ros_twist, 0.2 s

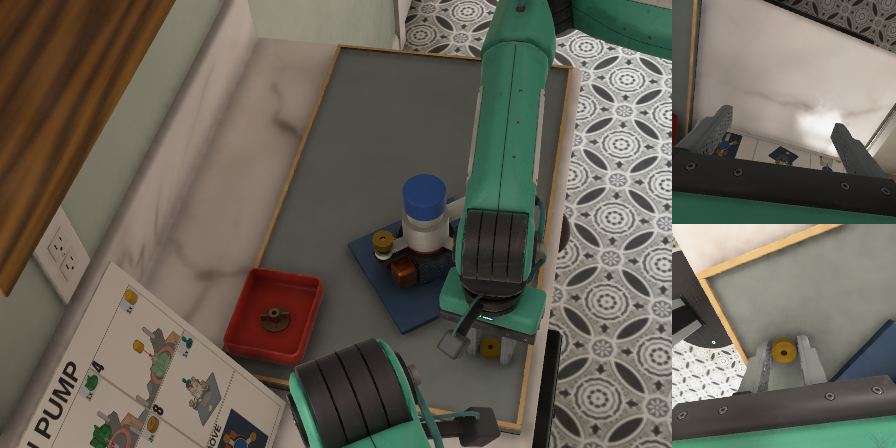R 467 -90 25, -1 0 -100, 96 -29 -1, 30. L 574 185 210, 0 0 -100, 0 100 0, 110. Base. Camera 495 464 980, 15 -60 -78, -99 -11 -10

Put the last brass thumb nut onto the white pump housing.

right_twist: {linear: {x: -0.002, y: -0.001, z: -0.007}, angular: {x: 0.04, y: -0.03, z: 0.00}}
right_gripper: {position: 0.000}
left_twist: {linear: {x: 0.000, y: 0.000, z: 0.000}, angular: {x: 0.00, y: 0.00, z: 0.00}}
left_gripper: {position: 0.110}
cmd_vel: {linear: {x: 0.000, y: 0.000}, angular: {z: 0.00}}
